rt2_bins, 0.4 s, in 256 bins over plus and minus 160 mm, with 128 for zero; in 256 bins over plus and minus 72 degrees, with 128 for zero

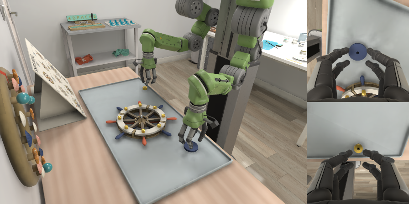R 330 -192 56, 0 0 -100, 0 -100 0, 24, tips 19 -20 147, 18 20 147, -18 19 147, -18 -20 147. L 410 320 46, 0 0 -100, 97 25 0, 42, tips 19 29 147, 18 -29 147, -18 -29 147, -18 29 147. Base. Camera 877 795 630, -43 -73 -54, -87 50 3

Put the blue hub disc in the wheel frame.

0 128 128 128 128 128 128 207 128 128 128 128 128 128 128 128 128 128 128 128 128 128 115 128 128 128 170 128 128 128 128 128 128 128 128 128 128 128 128 128 128 128
